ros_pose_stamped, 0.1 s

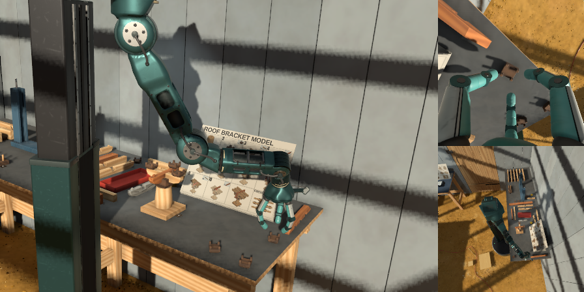R 512 135 65, 0 0 -100, -27 -96 0, 54, tips 0 -36 152, 31 18 153, -30 17 153. Base. Camera 368 -1123 696, -5 96 -29, 100 7 7
pose: {position: {x: 0.5121, y: 0.1351, z: 0.0649}, orientation: {x: -0.991, y: 0.135, z: -0.001, w: 0.001}}
gripper: {position: 0.0543}
thumb: {thumb_x: 0.0000, thumb_y: -0.0358, thumb_z: 0.1521}
index: {index_x: 0.0309, index_y: 0.0178, index_z: 0.1525}
middle: {middle_x: -0.0303, middle_y: 0.0175, middle_z: 0.1525}
base: {forward: 0.0000, left: 0.0000, turn_left: 0.000}

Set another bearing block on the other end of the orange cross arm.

pose: {position: {x: 0.5119, y: 0.1365, z: 0.0568}, orientation: {x: -0.991, y: 0.135, z: -0.001, w: 0.001}}
gripper: {position: 0.0546}
thumb: {thumb_x: 0.0000, thumb_y: -0.0352, thumb_z: 0.1521}
index: {index_x: 0.0312, index_y: 0.0175, index_z: 0.1525}
middle: {middle_x: -0.0301, middle_y: 0.0170, middle_z: 0.1521}
base: {forward: -0.0002, left: 0.0000, turn_left: 0.000}
